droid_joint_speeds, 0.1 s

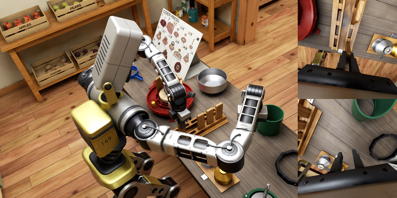R joints 99 69 -95 95 -86 93 -14, 441 -379 152, 0 1 -100, 65 -76 -1, 30. L joints 109 -14 -101 96 -73 73 96, 265 -144 127, 0 -1 -100, -16 -99 1, 10. Torso joints 350. Base. Camera -253 -817 1139, 36 63 -69, 78 -61 -16

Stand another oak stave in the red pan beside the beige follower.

[0.00, 0.00, 0.00, 0.00, 0.00, 0.00, 0.01, 0.73, 0.28, 0.29, 0.30, 0.12, 0.31, 0.30, 0.09, 1.00, 0.000, 0.000, 0.000, 0.00]
